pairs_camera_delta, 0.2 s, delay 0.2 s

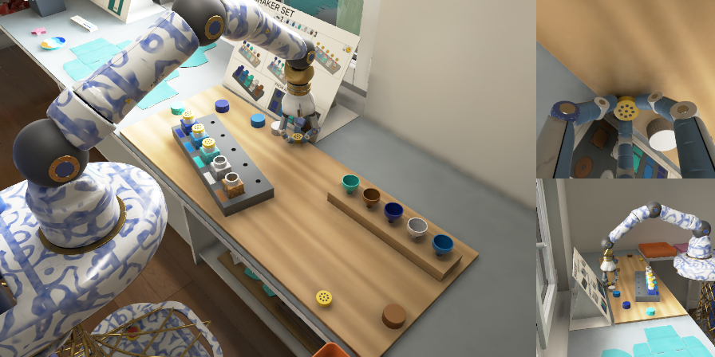R 81 -115 1225, 3 71 70, -87 -33 37, 24, tips 0 -19 145, 18 10 145, -18 10 146. Base. Camera 798, -2 -72 -69

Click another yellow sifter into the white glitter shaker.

position x=-8 y=-7 z=-16 rotation rx=+0.0 ry=+1.1 rz=+1.0 grip=-12 thumb thumb_x=+0 thumb_y=+27 thumb_z=-16 index index_x=-33 index_y=-19 index_z=-25 middle middle_x=+33 middle_y=-19 middle_z=-25
